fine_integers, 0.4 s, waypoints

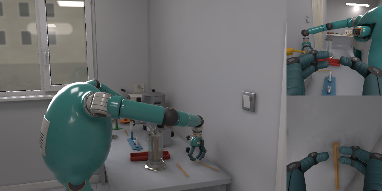R 585 -279 17, 0 1 -100, 99 14 0, 21, tips 0 -20 129, 12 19 131, -12 18 130. L 415 251 255, -26 -96 0, -96 26 1, 21, tips 0 20 129, 12 -18 131, -12 -18 131. Base. Camera -356 -1368 614, 47 87 -15, 88 -48 -2
58537,-27921,1739,-20589,-23709,-117,2145,0,-2000,12942,1152,1887,13053,-1151,1823,13044,41534,25094,25545,10163,-13214,10061,2068,0,1958,12925,1152,-1816,13065,-1152,-1824,13079,0,0,0

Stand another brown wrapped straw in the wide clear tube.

58801,-27769,-381,-20588,-23713,-121,2172,0,-1998,12970,1152,1829,13132,-1152,1809,13052,41535,25086,25533,10162,-13212,10058,2054,0,1951,12927,1151,-1827,13058,-1152,-1811,13069,-8,8,0
